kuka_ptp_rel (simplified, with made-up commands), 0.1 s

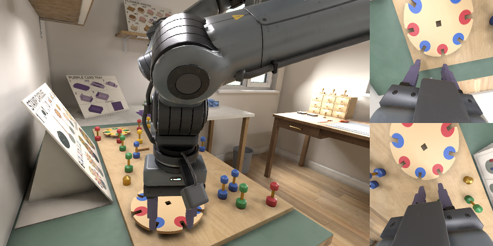R joints 54 18 -95 81 -58 -29 76, 407 -26 77, 5 13 -99, 92 -39 0, 34. L joints 47 25 -67 62 -71 -26 0, 487 165 77, -6 -13 -99, -92 39 0, 55. Torso joints 692. Base. Camera 630 430 335, -50 -83 -25, -87 50 6

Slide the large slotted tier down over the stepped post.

R: PTP_REL {A1 -0.45, A2 -0.77, A3 -0.25, A4 -1.56, A5 0.89, A6 0.18, A7 -0.90}
R: GRIP(55.1)
L: PTP_REL {A1 -0.28, A2 -0.58, A3 -0.39, A4 -1.15, A5 1.01, A6 0.10, A7 -0.79}
